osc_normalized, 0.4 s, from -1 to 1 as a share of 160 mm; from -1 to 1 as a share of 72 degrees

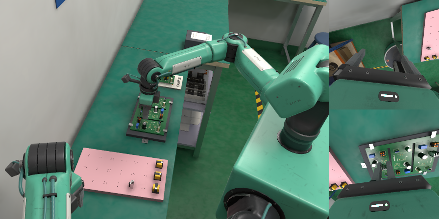R 562 -202 65, 0 -1 -100, 37 -93 1, 15. L 439 376 224, 0 0 -100, 0 -100 0, 110. Camera 109 632 915, 31 -69 -65, -86 -49 11

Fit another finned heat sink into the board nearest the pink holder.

[0.001, -0.001, -0.067, 0.000, 0.000, 0.000, 1.00, 0.000, 0.002, -0.001, 0.000, 0.000, 0.000, -1.00]
